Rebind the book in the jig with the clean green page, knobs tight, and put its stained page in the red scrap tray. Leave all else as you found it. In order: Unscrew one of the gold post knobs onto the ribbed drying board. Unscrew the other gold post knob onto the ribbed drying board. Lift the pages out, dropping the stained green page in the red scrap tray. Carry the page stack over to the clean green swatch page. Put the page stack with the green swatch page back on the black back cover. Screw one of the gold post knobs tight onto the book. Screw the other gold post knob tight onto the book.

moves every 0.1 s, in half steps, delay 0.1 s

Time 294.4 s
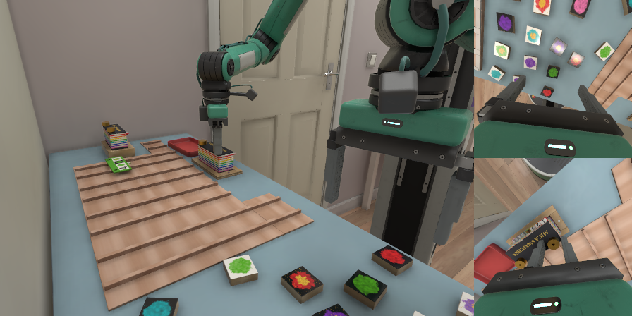C520 R488561427501600500493500400035e528495510 L542545319500600500428500570110e633492297

R504498502499616502500
R504496500500616500500
R503498499502616501500
R503500499502606501500
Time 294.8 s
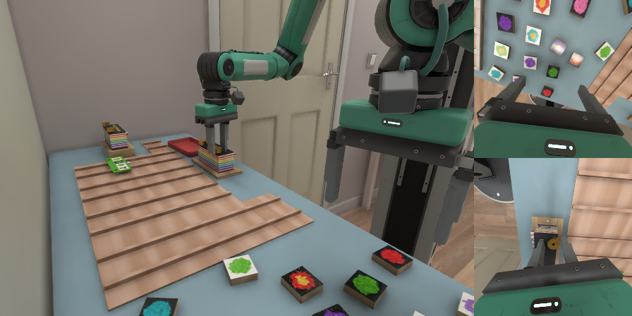C520 R488561427501600500419500442035e547507498 L542545319500600500428500570110e633492297

R503500499501566503500
R502498501501524503500
hold
hold
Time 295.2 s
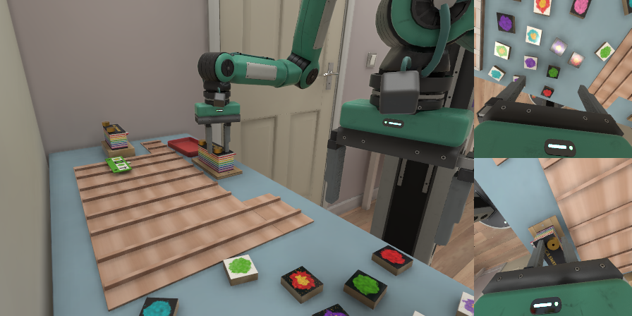C520 R488561427500600500405500469035e554511493 L542545319500600500428500570110e633492297

R500498500500450500486e457480537
R501498498500402500500
R502498501500384500500
R502498501501384498500
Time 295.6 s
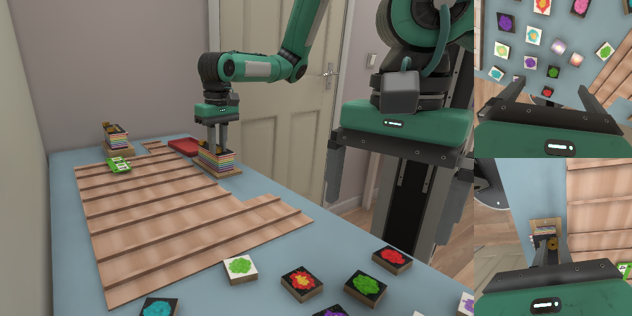C520 R488561427499600500437500422022e542504503 L542545319500600500428500570110e633493297

R502498501501382498500
R502498501500384500500
R502498501500384500500
R502498501501382498500
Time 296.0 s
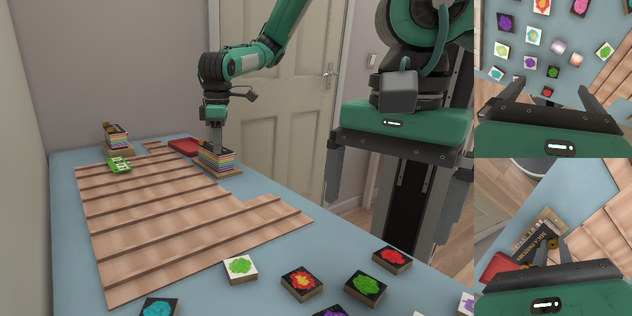C520 R488561427500600500520500402022e524491512 L542545319500600500428500570110e633493297

R501498503502384501500
R501498503502384501500
R503498503502384501500
R501498503502384501500
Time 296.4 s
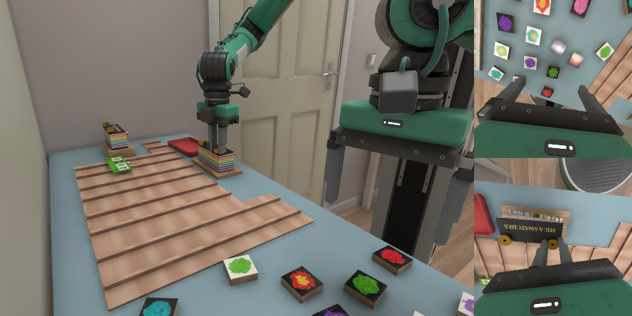C520 R488561427500600499588500453022e509479514 L542545319500600500428500570110e633493297

R501498503502386501500
R501498503502384501500
R500498504502382501500
R500498504502384501500
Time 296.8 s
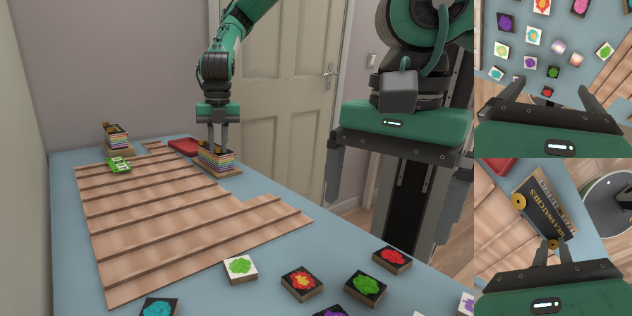C520 R488561427500600499593500537022e499470512 L542545319500600500428500570110e633493297

R500498504502384501500
R501498503502384501500
R501498503501382503500
R501498503501382503500
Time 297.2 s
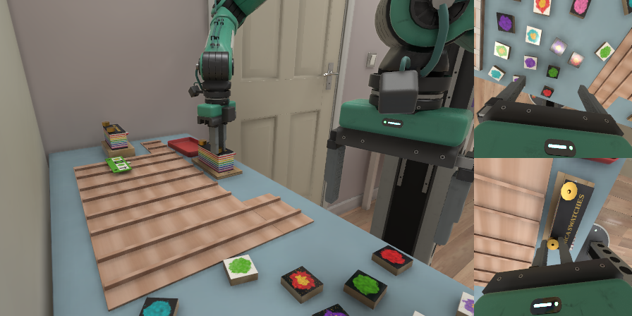C520 R488561427501600499532501595022e493464510 L542545319500600500428500570110e633493297

R501498503502384501500
R501498503502384501500
R501498503501386503500
R502498501501394503500
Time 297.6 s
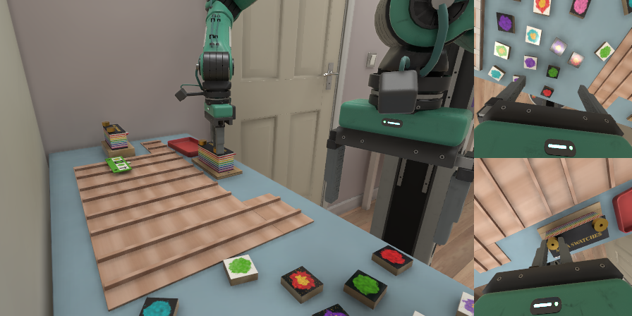C520 R488561427501600499448501585022e488460508 L542545319500600500428500570110e633493297

R502498501502432501500
hold
hold
hold
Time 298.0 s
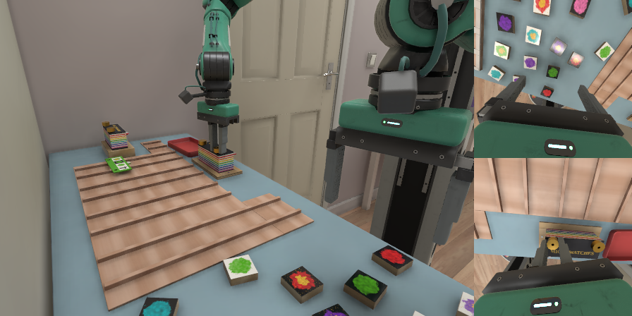C520 R488561427501600500425501566022e487459508 L542545319500600500428500570110e633493297

R502498501499548502513
R500498500499596502500e517520507
R500498500500616500500
R504498502500614500500
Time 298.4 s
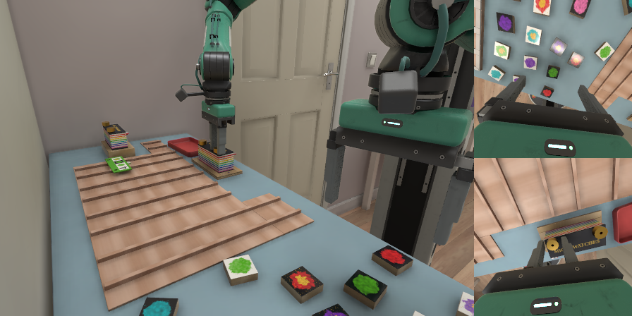C520 R488561427500600500472500596035e490462509 L542545319500600500428500570110e633493297

R502498501500616500500
R503498499500616500500
R503498499500616500500
R502498501499614502500
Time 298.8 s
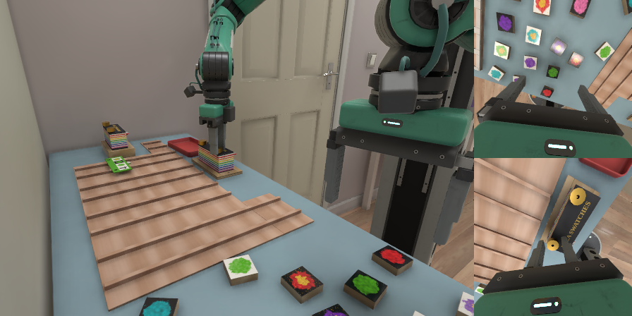C520 R488561427500600500556500583035e494466511 L542545319500600500428500570110e633493297

R502500501499616502500
R503498499500614500500e534534507
R503498499500616500500
R502498501499614502500
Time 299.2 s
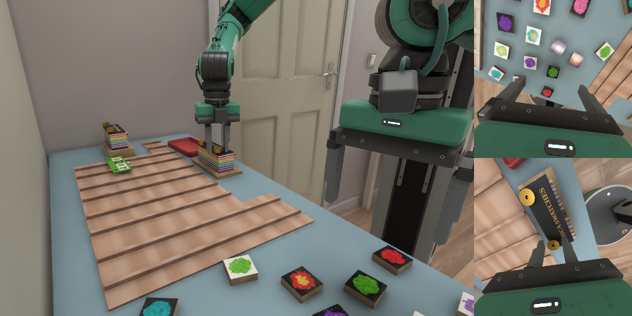C520 R488561427500600500600500510035e501472513 L542545319500600500428500570110e633492297

R502498501499614502500
R502498501500616500500
R502500501500616500500
R503500499499614502500
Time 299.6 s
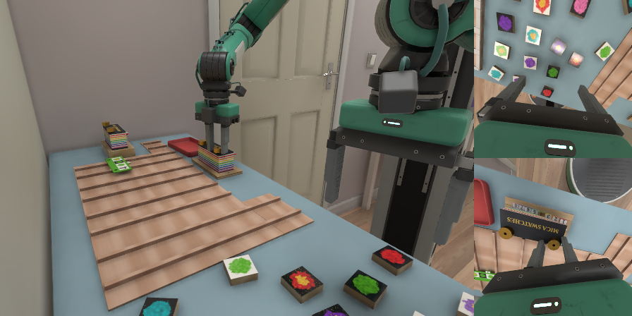C520 R488561427500600500572500430035e511481513 L542545319500600500428500570110e633493297

R504498500499616502500e571560490
R504498502500616500500
R502498501500616500500
R500498500499614502500
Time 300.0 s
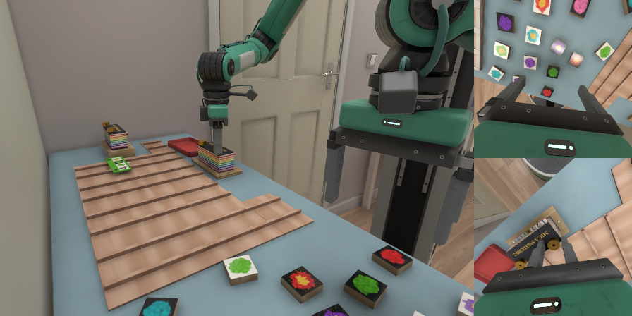C520 R488561427501600500492500400035e527494510 L542545319500600500428500570110e633493297

R502500501499614502500
R504498500500616500500
R504498500502616501500
R503498499501606503500
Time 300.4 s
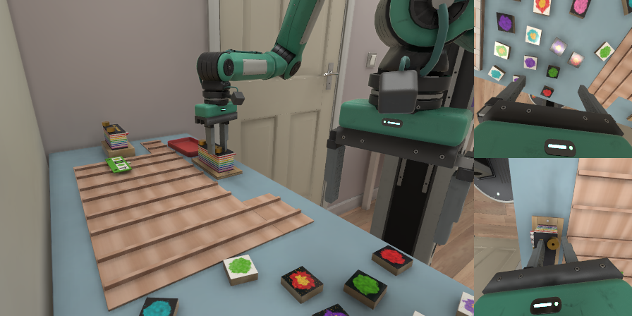C520 R488561427501600500418501442035e546507499 L542545319500600500428500570110e633493297

R503498499501564503500e540526460
R502498501500524500500
hold
R500500500
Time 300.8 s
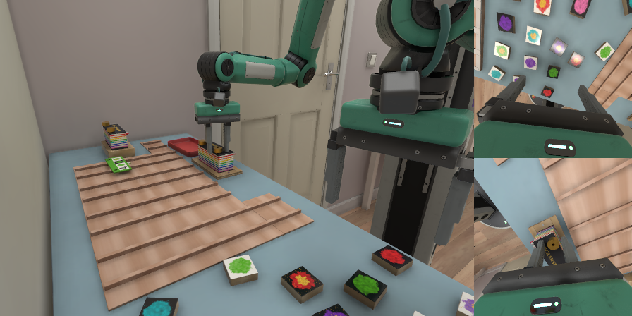C520 R488561427501600500405501469035e552510494 L542545319500600500428500570110e633493297

R501498498499490502486
R503498499499450502500
R502498501502408501500
R499498502502390501500
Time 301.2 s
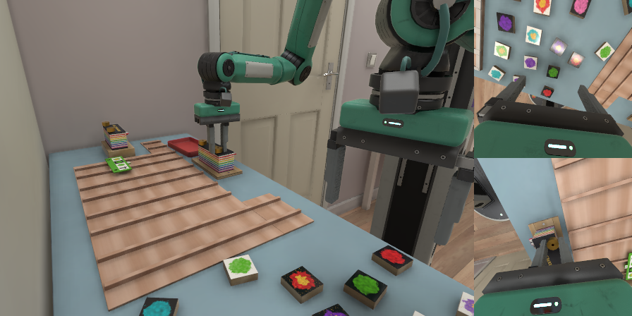C520 R488561427500600500422500437023e545506500 L542545319500600500428500570110e633493297

R499496502500384500497e408440556
R502496501501382498500
R502496501501384498500
R502496501500384500500
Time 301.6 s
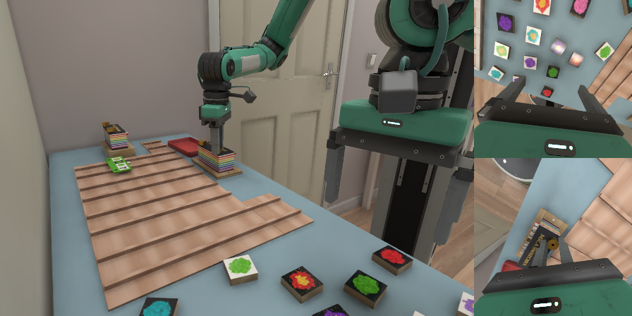C520 R488561427500600500498500400023e526493511 L542545319500600500428500570110e633493297

R502498501502384501500
R502496501502384501500
R501496503502384501500
R501496503502384501500
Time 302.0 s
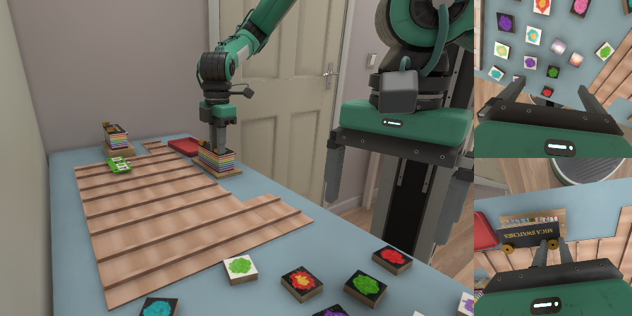C520 R488561427500600499575499434023e511481514 L542545319500600500428500570110e633493297

R501496503502384501500
R501498503502384501500
R501498503504384502500
R501498503504386502500
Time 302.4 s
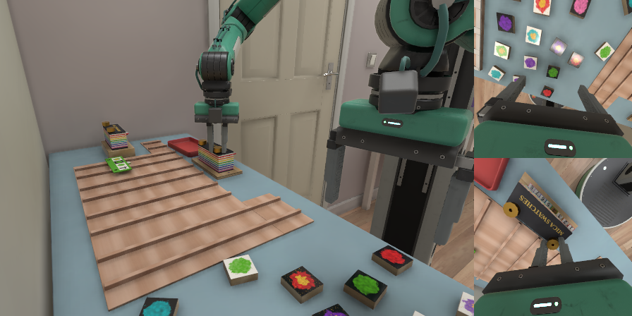C520 R488561427500600499599500516023e500471513 L542545319500600500428500570110e633493297

R499496502502384501500
R499496502502384501500
R499498502501384503500
R499498502501382503500
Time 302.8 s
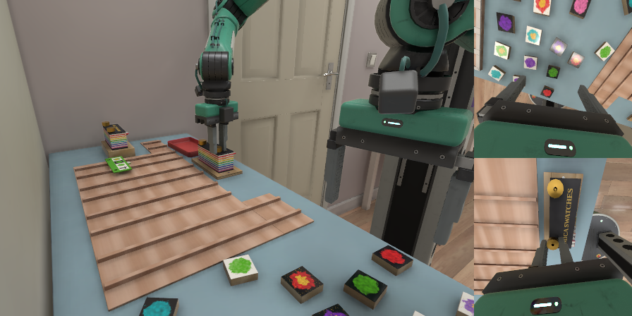C520 R488561427501600500552500585023e493465511 L542545319500600500428500570110e633493297

R499498502501384503500
R499498502502386501500
R499496502502384501500
R500494500501384503500
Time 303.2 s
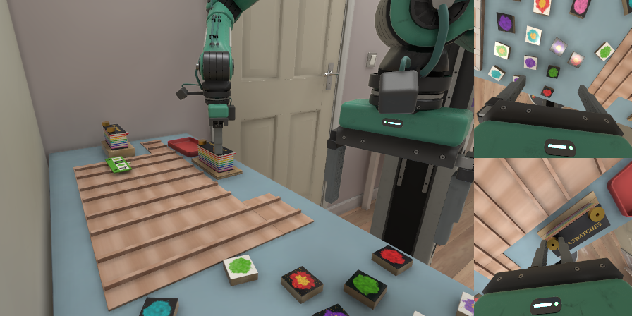C520 R488561427501600500468500595023e489461509 L542545319500600500428500570110e633493297

R500492500501390503500
R500492500502432501500
R503492499500478500500
R503494499
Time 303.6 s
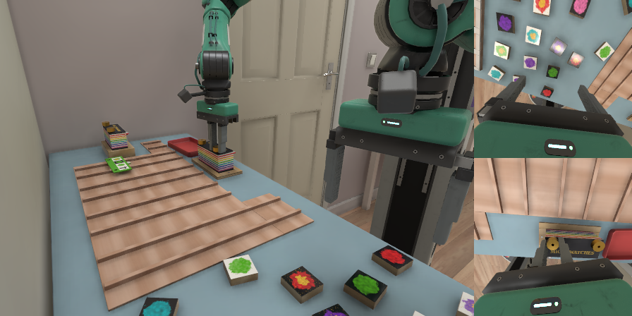C520 R488561427501600500425501566023e487458508 L542545319500600500428500570110e633493297

hold
hold
R503500499
R503502499
hold
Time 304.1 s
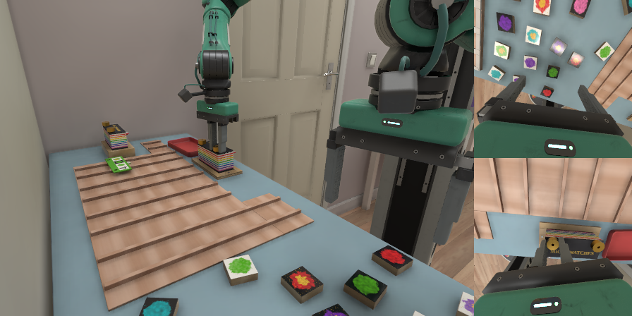C520 R488561427501600500425501566023e487459507 L542545319500600500428500570110e633493297

R502498501
hold
hold
R502498501499544502511e511514505
R502498501500590500500
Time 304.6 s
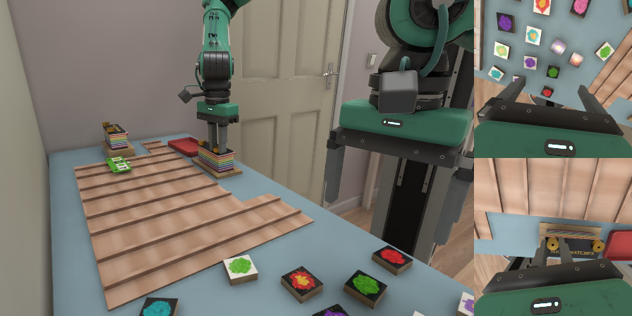C520 R488561427500600500434501575023e488460508 L542545319500600500428500570110e633493297

R502498501500608500500
R502498501500608500500
R503498499499606502500
R503498499499606502500
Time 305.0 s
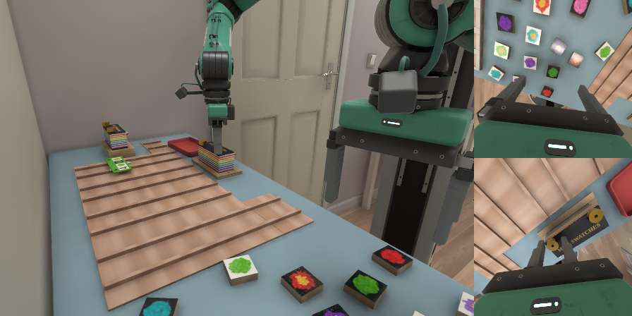C520 R488561427500600500509500600034e491463510 L542545319500600500428500570110e633493297

R503498499500608500500
R502498501500608500500
R502500501500608500500
R502500501500608500500
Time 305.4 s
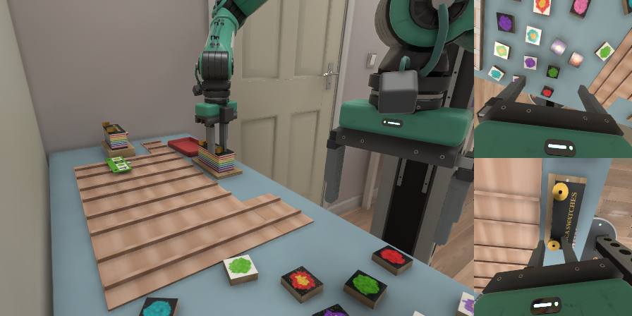C520 R488561427500600500579500562034e496467511 L542545319500600500428500570110e633493297

R502498501500608500500
R503498499499608502500e536534508
R504498502499608502500
R504498502500606500500
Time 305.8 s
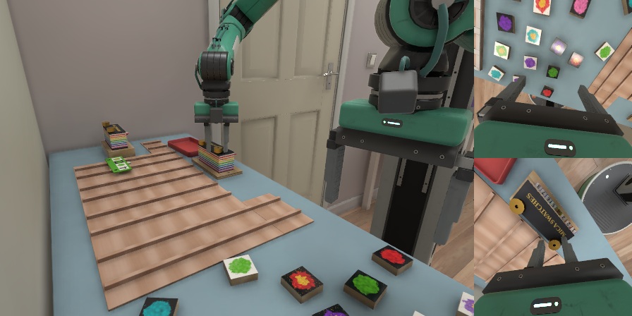C520 R488561427500600500599500485034e503474513 L542545319500600500428500570110e633493297

R502498501500608500500
R503498499499608502500
R503498499499608502500
R502498501500600500500e559552492
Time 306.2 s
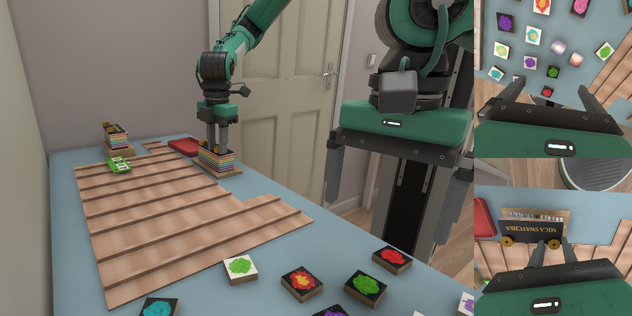C520 R488561427500600500556500417034e513483513 L542545319500600500428500570110e633493297

R502498501500560500500
R502498501499520502500
R502498501
R502500501500500500500
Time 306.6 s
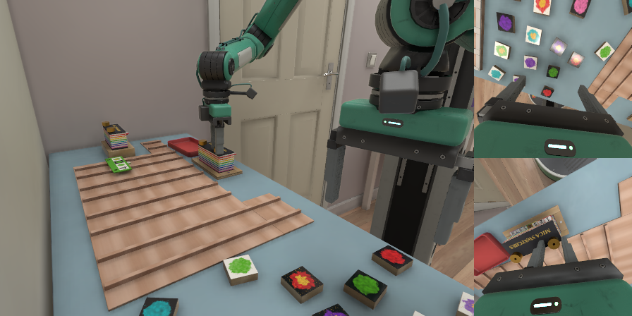C520 R488561427500600500532500405034e519487513 L542545319500600500428500570110e633493297

R503498499
hold
R505498498
hold
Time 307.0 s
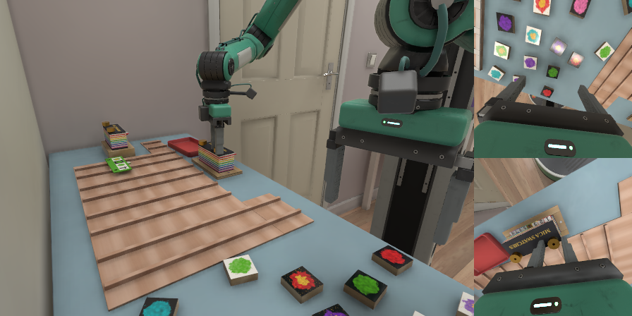C520 R488561427500600500532500405034e519487513 L542545319500600500428500570110e633493297

hold
hold
R503498499500454500486
R503498499500410500500
R500496500500394500500
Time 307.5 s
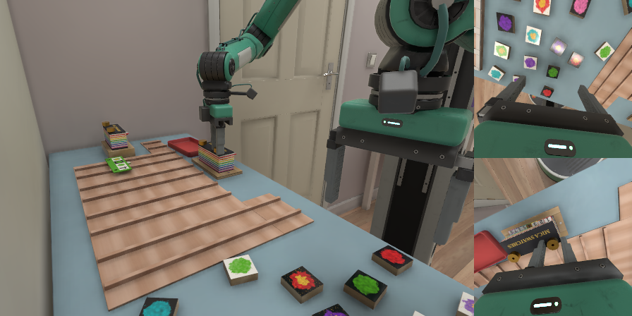C520 R488561427500600500553500415023e513483513 L542545319500600500428500570110e633493297

R502496501502392501500
R502496501502392501500
R503496499500392500500
R503496499500392500500
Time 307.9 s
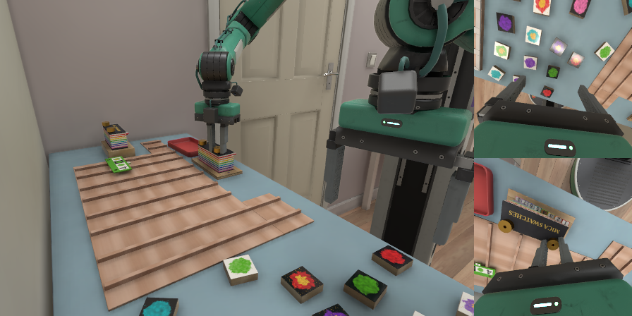C520 R488561427500600500598500480023e502473513 L542545319500600500428500570110e633493297

R503496499499392502500
R502496501499390502500
R502496501502392501500
R503498499502392501500
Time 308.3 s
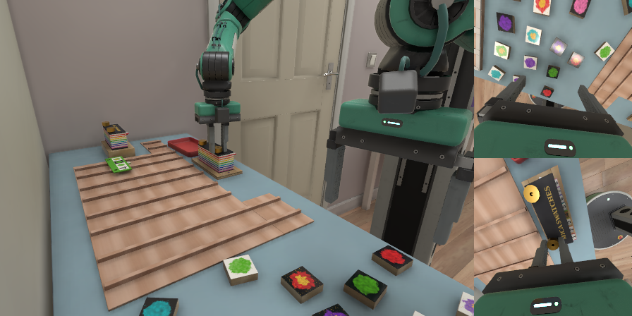C520 R488561427500600500582500558023e495467511 L542545319500600500428500570110e633493297

R503498499500392500500
R503496499500394500500
R502496501500394500500
R503496499499392502500
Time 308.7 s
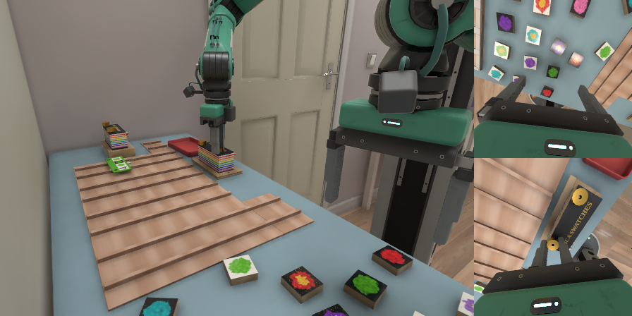C520 R488561427501600500514500599023e490462509 L542545319500600500428500570110e633493297

R503496499501392503500
R503494499502392501500
R502492501500400500500
R502492501500438500500
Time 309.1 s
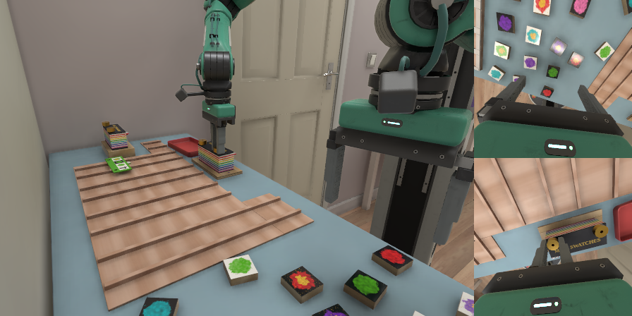C520 R488561427501600500438500579023e487459507 L542545319500600500428500570110e633493297

hold
R503496499499496502500
hold
hold
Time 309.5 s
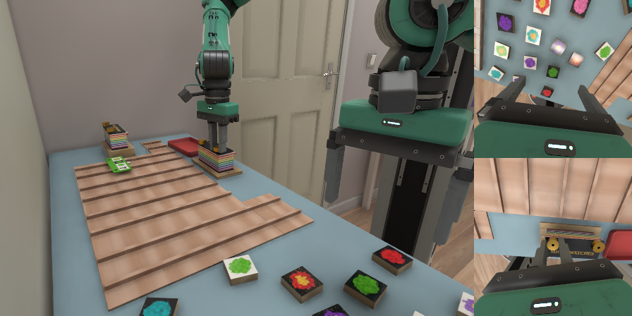C520 R488561427500600500425501566023e487458507 L542545320500600500428500570110e633493297

R502500501
R502502501
hold
hold
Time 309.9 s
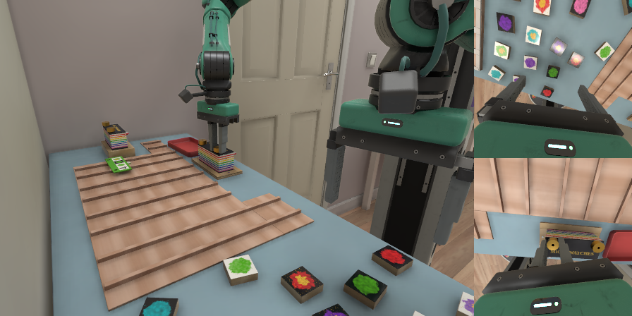C520 R488561427500600499425501566023e487459507 L542545319500600500428500570110e633493297

R503498499502500501500
hold
hold
R502498501500546500512
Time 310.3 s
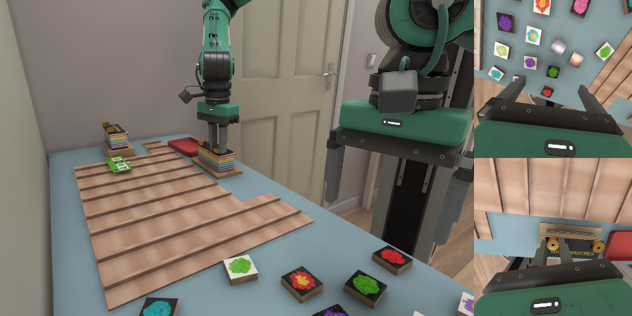C520 R488561427500600500425500566023e487459507 L542545319500600500428500570110e633493297

R502498501499590502500e516518509
R502498501499606502500
R504498502500606500500
R503498499500608500500
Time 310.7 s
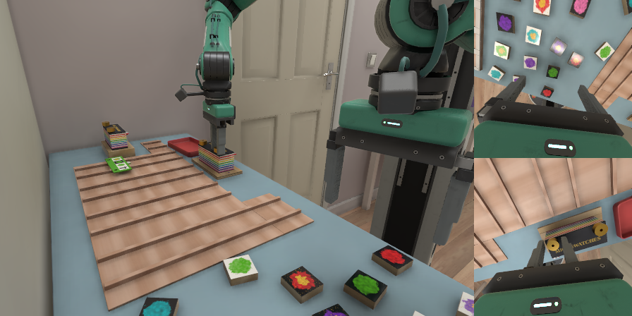C520 R488561427500600500479500598035e490462509 L542545319500600500428500570110e633493297

R503498499500608500500
R502498501500608500500
R502498501499606502500
R502498501499608502500
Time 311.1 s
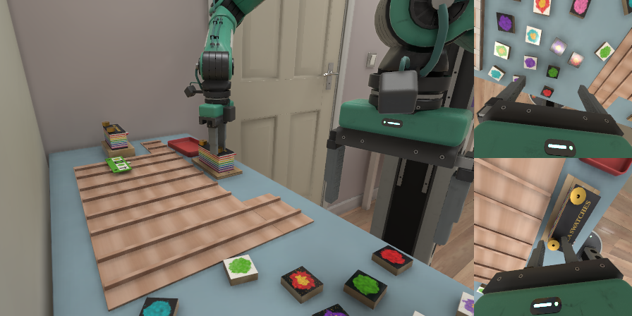C520 R488561427500600500556500583035e494466511 L542545319500600500428500570110e633493297

R503498499500608500500
R502498501500608500500
R502498501499606502500e534532507
R502498501499606502500
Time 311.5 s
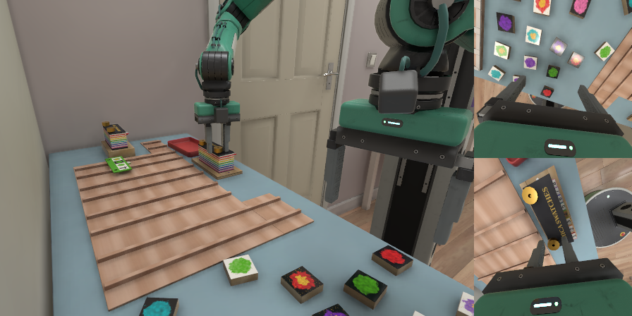C520 R488561427500600500599500516035e500472512 L542545319500600500428500570110e633493297

R504498500500608500500
R502498501500610500500
R502498501499608502500
R502498501499606502500
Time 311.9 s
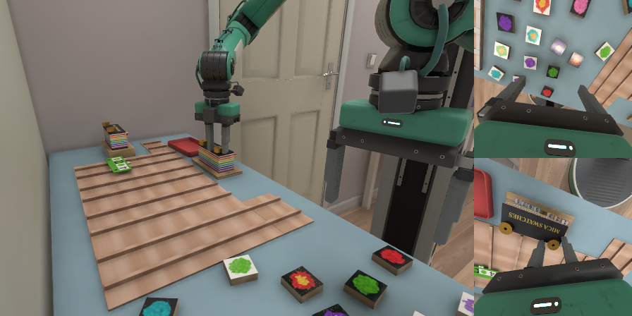C520 R488561427500600500579500438035e510480513 L542545319500600500428500570110e633493297

R502498501500598500500
R502500501500562500500
R504500500499522502500
R503498499
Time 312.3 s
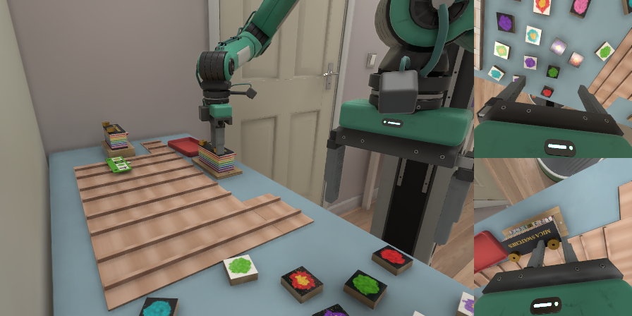C520 R488561427500600500532500405035e517486513 L542545319500600500428500570110e633493297

hold
R502498501500492500486
R503498499500454500500
R503498499500414500500
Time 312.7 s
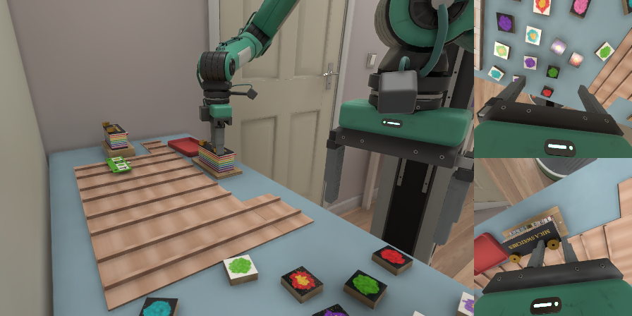C520 R488561427500600500538500408035e515484513 L542545319500600500428500570110e633493297

R502496501500396500500
R502496501501392498500
R503498499500394500500
R503498499500394500500
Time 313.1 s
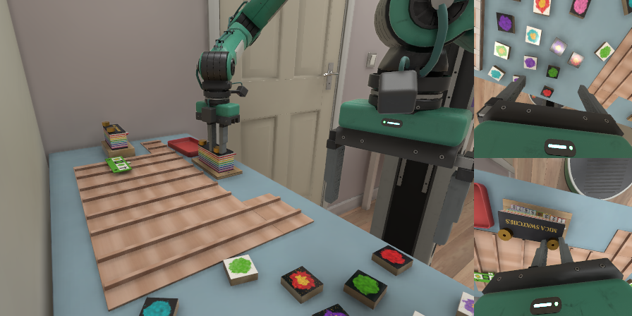C520 R488561427500600500592500461023e503474513 L542545319500600500428500570110e633493297

R504498500502392501500
R503498499502392501500
R503498499500390500500
R502498501500394500500
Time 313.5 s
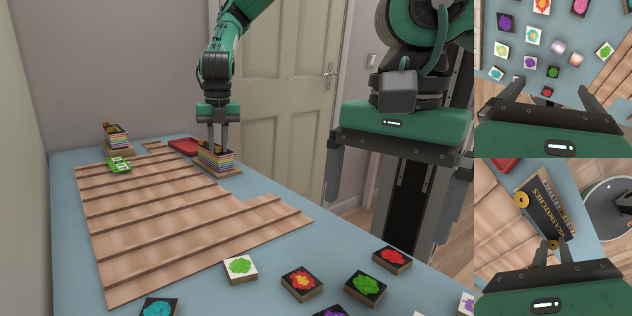C520 R488561427500600500591500541023e496468511 L542545319500600500428500570110e633493297

R502498501502394501500
R503498499502392501500e484488491
R503498499500392500500
R503498499500392500500
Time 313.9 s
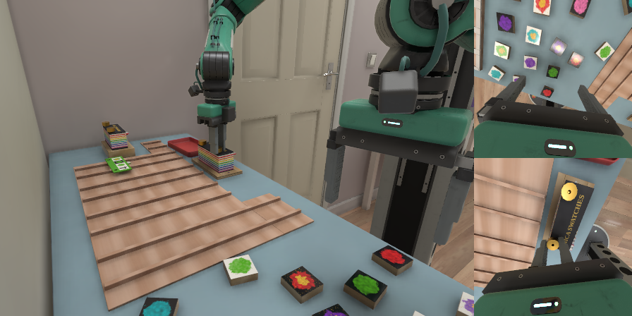C520 R488561427500600500534500594023e491464509 L542545319500600500428500570110e633492297

R503498499500394500500
R503498499500394500500
R503496499500392500500
R503492499500400500500
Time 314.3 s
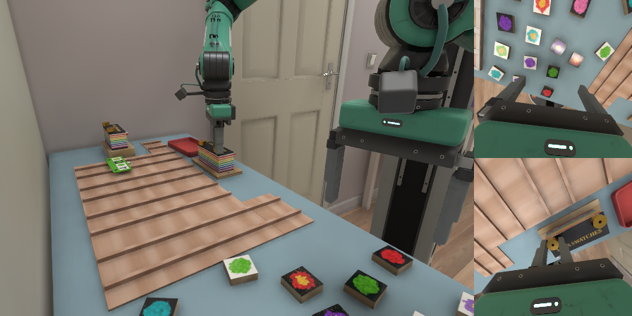C520 R488561427500600500455500589023e488460508 L542545319500600500428500570110e633493297

R504492500500438500500
R504496500500478500500
hold
hold
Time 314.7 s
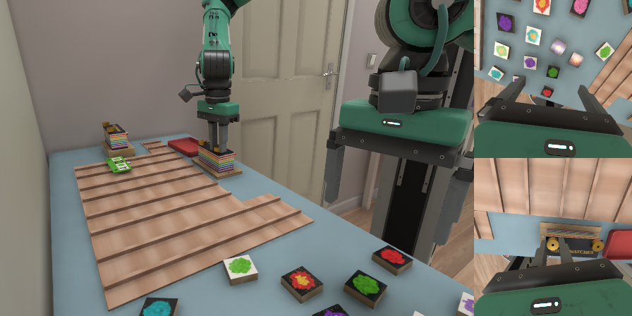C520 R488560427501600500425500566023e487459507 L542545319500600500428500570110e633493297

R501486498499510502500
R498476495499524502500
R490480483500550500500
R479492472500574500500
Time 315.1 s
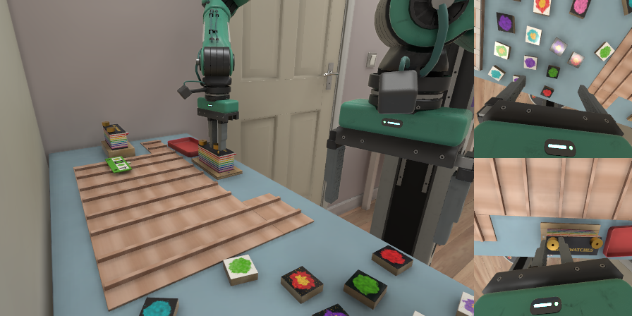C520 R488557426500600500434500575023e487459507 L542545319500600500428500570110e633492297

R474498463500592500500
R473500461498600499500
R477516467499604502500
R483534474499604502500
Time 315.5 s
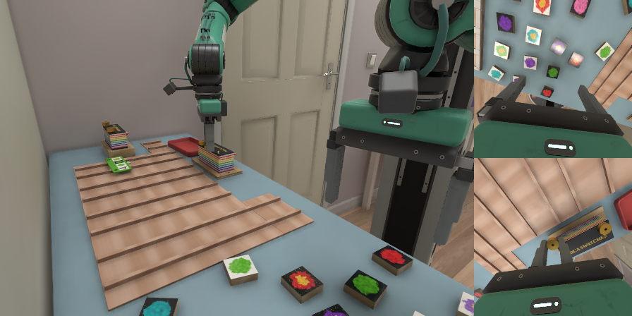C520 R481558418500600500498500600023e489467503 L542545319500600500428500570110e633493297

R489548480499602502500e531566476
R489556485500600500500e538568476
R493556486500586500500
R496546490499566502500
